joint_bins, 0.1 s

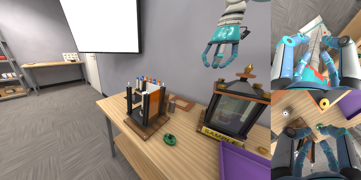R joints 67 85 -59 101 99 -92 -99, 432 -433 1111, -2 1 -100, -64 77 2, 28, tips 0 -20 123, 20 0 123, 0 21 123, -21 0 123. L joints 58 91 -26 138 -63 103 76, 271 331 1183, -1 2 -100, 98 17 0, 35, tips 0 24 123, 24 0 123, 0 -25 123, -24 0 123. Torso joints 538. Base. Head -16 24. Camera 165 -26 1167, 88 -25 -41, -28 -96 0

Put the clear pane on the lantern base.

123 143 130 132 134 130 130 57 128 128 128 128 128 128 128 128 128 128 128 128 128 128 128 128 128 128 128 72 128 128 128 128 128 128 128 128 128 128 128 128 128 128 128 128 128 128
